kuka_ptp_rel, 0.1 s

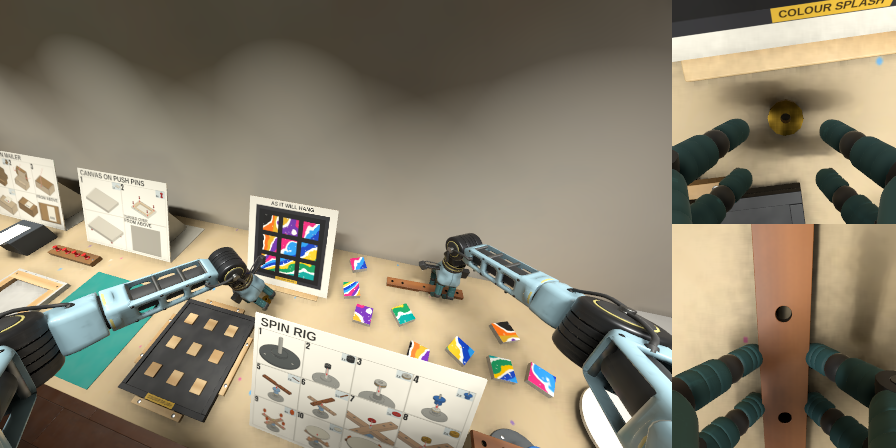R joints 54 40 -73 56 -109 69 -153, 540 -346 16, 0 0 -100, 98 -22 0, 23, tips 19 -19 130, 19 20 130, -19 20 131, -19 -19 130. L joints 53 52 -80 95 -119 63 -67, 488 239 52, 17 -7 -98, -40 -92 0, 43, tips 19 30 131, 19 -30 131, -19 -29 130, -19 30 131. Torso joints 792. Base. Head 0 43. Camera 137 0 697, 73 0 -68, 0 -100 0

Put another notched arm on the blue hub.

R: PTP_REL {A1 -0.01, A2 0.05, A3 0.00, A4 0.09, A5 -0.01, A6 0.01, A7 0.05}
R: GRIP(8.5)
L: PTP_REL {A1 0.33, A2 -2.32, A3 -0.60, A4 -3.01, A5 0.37, A6 1.66, A7 -0.71}
L: GRIP(43.5)
